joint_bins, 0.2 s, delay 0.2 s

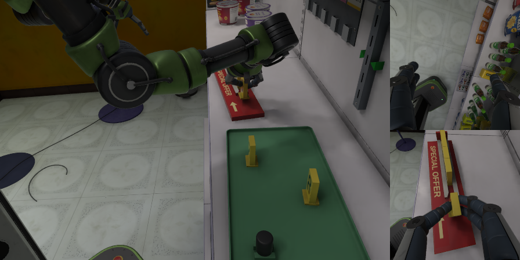R joints 15 16 79 48 -110 20, 609 -202 1045, 50 43 -75, 74 -66 12, 6, tips 0 -12 144, 12 11 146, -12 11 146. L joints 33 29 67 41 -74 106, 639 496 1054, 14 3 -99, 82 -56 10, 126, tips 0 75 145, 12 -74 147, -12 -74 147. Torso joints 841. Base. Camera 7 -724 1438, 50 65 -57, 75 -66 -10

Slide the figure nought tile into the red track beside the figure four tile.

125 128 125 127 134 127 0 128 128 128 128 128 128 128 128 128 128 128 128 128 128 128 255 128 128 128 128 128 128 128 128 128 128 128 128 128
